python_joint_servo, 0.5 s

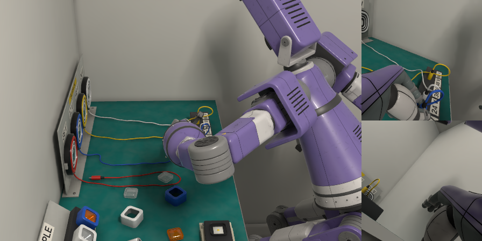R joints -29 13 -3 134 7 37 -3, 298 -161 23, 93 16 -34, 34 6 94, 96, tips 15 -12 123, 21 106 124, 4 106 125, -13 107 122. L joints 83 99 -72 137 130 -25 1, 339 163 84, -27 -72 -64, -94 33 3, 0, tips 15 -36 125, 16 -58 126, 6 -45 62, -10 -43 56. Torso joints 317. Base. Camera -412 1272 954, 52 -68 -52, -79 -61 2
right.servo_j([-0.505, 0.234, -0.045, 2.332, 0.130, 0.639, -0.055])
right.gripper.move(0.096)
right.move_thumb(0.015, -0.012, 0.123)
right.move_index(0.021, 0.106, 0.124)
right.move_middle(0.004, 0.106, 0.125)
right.move_ring(-0.013, 0.107, 0.122)
left.servo_j([1.443, 1.722, -1.248, 2.400, 2.271, -0.433, 0.026])
left.gripper.move(0.000)
left.move_thumb(0.015, -0.036, 0.125)
left.move_index(0.016, -0.058, 0.126)
left.move_middle(0.006, -0.045, 0.062)
left.move_ring(-0.010, -0.043, 0.056)
torso.move(0.317)
base.move(0.000, 0.000, 0.000)

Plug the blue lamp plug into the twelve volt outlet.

left.servo_j([1.418, 1.710, -1.254, 2.399, 2.219, -0.408, 0.039])
left.move_thumb(0.017, -0.053, 0.120)
left.move_index(0.018, -0.042, 0.121)
left.move_middle(0.006, -0.045, 0.063)
